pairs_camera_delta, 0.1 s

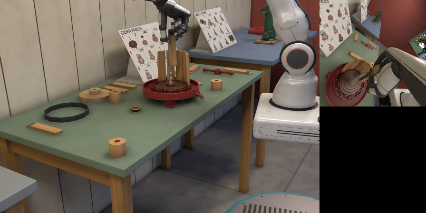R 58 -274 1590, 9 94 33, 66 -31 69, 18, tips 24 39 154, 24 92 156, 9 63 92, -14 60 82, -31 58 74. Base. Camera 1302, -3 -94 -34

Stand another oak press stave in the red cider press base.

position x=+1 y=+10 z=+3 grip=-4 thumb thumb_x=+0 thumb_y=+2 thumb_z=+0 index index_x=+0 index_y=-2 index_z=+0 middle middle_x=+0 middle_y=+0 middle_z=+3 ring ring_x=+0 ring_y=+0 ring_z=+2 little little_x=+1 little_y=+0 little_z=+2 | base forward=+0 left=+0 turn_left=+0.0
